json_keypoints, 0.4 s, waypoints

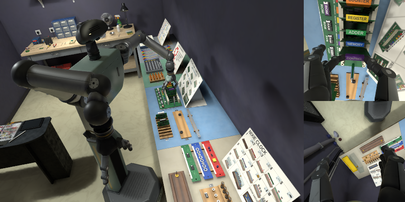R 430 -522 585, 0 0 -100, 0 100 0, 126, tips 0 -75 145, 23 74 147, 0 74 147, -23 74 147. L 276 620 126, -3 -2 -100, 89 46 -3, 44, tips 0 33 144, 23 -78 145, 0 -29 146, -23 -77 145. Base. Camera 789 -895 1188, -35 73 -59, 93 34 -13
{"right": {"points": [430.1, -522.4, 705.1, 429.7, -595.4, 585.1, 429.8, -449.3, 585.2], "thumb": [0.0, -75.3, 145.1], "index": [23.0, 73.6, 146.7], "middle": [0.0, 73.6, 146.7], "ring": [-23.0, 73.6, 146.7]}, "left": {"points": [279.1, 622.5, 246.0, 304.3, 635.1, 125.1, 247.8, 605.7, 127.1], "thumb": [0.0, 32.6, 144.4], "index": [23.0, -77.6, 145.2], "middle": [0.0, -28.8, 146.0], "ring": [-23.0, -77.3, 145.2]}, "base": [0.0, 0.0, 0.000]}

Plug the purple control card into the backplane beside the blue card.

{"right": {"points": [429.2, -522.7, 705.2, 428.9, -595.7, 585.2, 429.0, -449.6, 585.2]}, "left": {"points": [275.2, 619.9, 245.2, 295.6, 630.7, 124.9, 252.3, 608.1, 125.4], "thumb": [0.0, 13.6, 139.4], "index": [23.0, -77.3, 145.3], "middle": [0.0, 1.2, 135.0], "ring": [-23.0, -78.0, 145.3]}, "base": [-0.1, 0.0, 0.000]}
